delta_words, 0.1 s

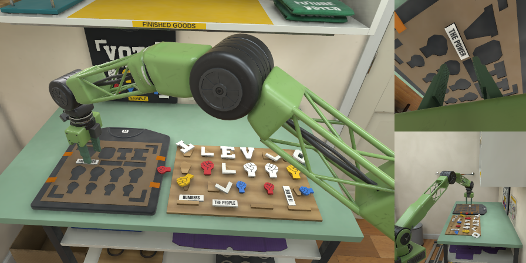R -326 591 635, 0 100 0, 24 0 97, 47. Base. Camera 648, 1 61 80, 100 -2 0

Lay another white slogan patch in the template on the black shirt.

R right 42 up 8 near 17 cw 10 open 32 B500500500
